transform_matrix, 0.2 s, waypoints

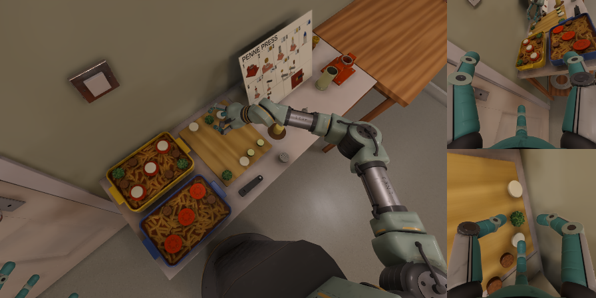R 706 -154 77, 59 39 -71, 78 -52 35, 59, tips 0 -37 147, 32 19 146, -33 19 146. L 442 462 247, 57 -74 -34, -81 -58 -9, 142, tips 0 82 147, 71 -41 147, -71 -41 147. Base. Camera 336 96 840, 29 -25 -92, -50 -86 7
right matrix: 0.228 0.776 0.587 0.706 0.757 -0.521 0.394 -0.154 0.612 0.355 -0.707 0.077; gripper: 0.059; thumb: 0.000 -0.037 0.147; index: 0.032 0.019 0.146; middle: -0.033 0.019 0.146
left matrix: 0.128 -0.808 0.575 0.442 -0.330 -0.581 -0.744 0.462 0.935 -0.095 -0.341 0.247; gripper: 0.142; thumb: 0.000 0.082 0.147; index: 0.071 -0.041 0.147; middle: -0.071 -0.041 0.147
base: 0.000 0.000 0.000

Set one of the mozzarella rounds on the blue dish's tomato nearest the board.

right matrix: 0.262 0.753 0.603 0.731 0.747 -0.554 0.368 -0.189 0.611 0.354 -0.708 0.068; index: 0.032 0.019 0.147; middle: -0.033 0.019 0.147
left matrix: 0.127 -0.808 0.575 0.442 -0.331 -0.581 -0.744 0.462 0.935 -0.096 -0.341 0.248
